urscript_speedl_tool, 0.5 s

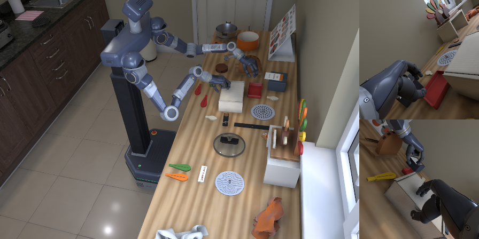R 181 1190 1500, 29 96 0, 95 -29 13, 48, tips 15 16 124, 24 77 125, 6 80 125, -10 41 66, -21 39 60. L 389 1179 1608, 32 86 -39, -54 51 67, 32, tips 15 -23 124, 24 -70 125, 7 -70 125, -10 -40 66, -21 -39 60. Base. Camera 1279, -5 69 72, 100 8 0

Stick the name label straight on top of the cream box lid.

speedl(in_tool([-0.047, 0.019, -0.048, 0.12, 0.09, -0.21]), a=5) # right
rq_move(128) # right
set_thumb([0.000, 0.000, 0.000]) # right
set_index([0.000, 0.004, 0.001]) # right
set_middle([0.000, 0.000, 0.000]) # right
set_ring([0.000, 0.000, 0.000]) # right
set_little([0.000, 0.000, 0.000]) # right
speedl(in_tool([-0.067, 0.002, 0.014, 0.28, -0.39, -0.48]), a=5) # left
rq_move(168) # left
set_thumb([0.000, 0.000, 0.000]) # left
set_index([0.000, 0.000, 0.000]) # left
set_middle([0.000, 0.000, 0.000]) # left
set_ring([0.000, 0.000, 0.000]) # left
set_little([0.000, 0.000, 0.000]) # left
set_base([0.000, 0.000, 0.000])
